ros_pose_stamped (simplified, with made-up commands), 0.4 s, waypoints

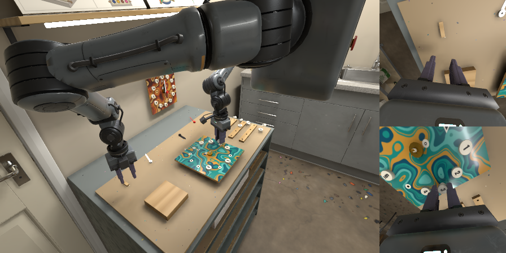R 291 -97 78, 0 0 -100, 92 -38 0, 23. L 451 338 103, 0 0 -100, -36 -93 0, 36. Base. Camera -86 584 633, 55 -66 -52, -79 -61 -7
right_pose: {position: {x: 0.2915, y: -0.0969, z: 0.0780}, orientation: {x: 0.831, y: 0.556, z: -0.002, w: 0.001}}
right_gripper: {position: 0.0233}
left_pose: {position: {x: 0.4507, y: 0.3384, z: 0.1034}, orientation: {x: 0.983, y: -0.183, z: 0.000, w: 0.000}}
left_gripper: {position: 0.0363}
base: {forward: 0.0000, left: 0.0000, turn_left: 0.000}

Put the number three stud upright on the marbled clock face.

right_pose: {position: {x: 0.2915, y: -0.0969, z: 0.0740}, orientation: {x: 0.832, y: 0.555, z: -0.002, w: 0.000}}
right_gripper: {position: 0.0000}
left_pose: {position: {x: 0.4509, y: 0.3379, z: 0.1033}, orientation: {x: 0.983, y: -0.182, z: 0.000, w: 0.001}}
base: {forward: 0.0000, left: 0.0001, turn_left: 0.000}
